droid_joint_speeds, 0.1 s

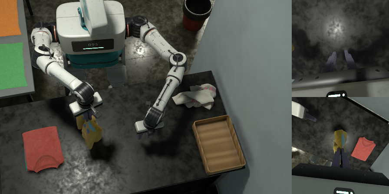R joints 126 -1 -108 40 -53 107 18, 532 -50 299, 0 -1 -100, 38 -92 1, 5. L joints 104 33 -102 68 107 -87 -136, 573 210 94, 0 -11 -99, -17 98 -11, 36. Torso joints 198. Base. Camera 1182 7 1882, -41 12 -90, 13 99 7

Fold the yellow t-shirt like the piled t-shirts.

[-0.01, 0.12, -0.05, -0.03, -0.27, 0.01, -0.85, 0.95, 0.00, 0.00, 0.00, -0.01, 0.00, 0.00, 0.00, 0.72, 0.000, 0.000, 0.000, 0.00]
